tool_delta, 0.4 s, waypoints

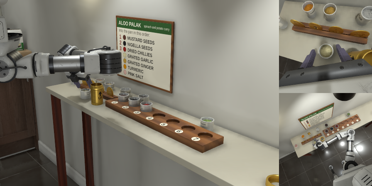R -272 475 1588, 24 83 50, 90 0 -44, 68. Camera 536, 0 31 95, 100 0 0

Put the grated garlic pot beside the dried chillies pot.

R487500525
